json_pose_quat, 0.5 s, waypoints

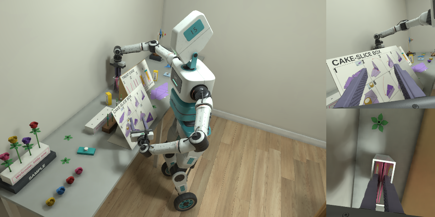R 443 -606 114, 0 0 -100, -78 63 0, 13. L 422 137 223, 0 -100 7, -100 0 0, 64. Base. Camera 692 1330 1175, -28 -77 -57, -96 27 10
{"right": {"position": [0.443, -0.606, 0.114], "rotation": [0.003, 0.432, -0.902, 0.001], "gripper": 0.013}, "left": {"position": [0.422, 0.137, 0.223], "rotation": [0.518, 0.482, -0.482, 0.516], "gripper": 0.064}, "base": [0.000, 0.000, 0.000]}

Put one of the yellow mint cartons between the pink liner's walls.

{"right": {"position": [0.446, -0.600, 0.181], "rotation": [0.003, 0.448, -0.894, 0.001]}}
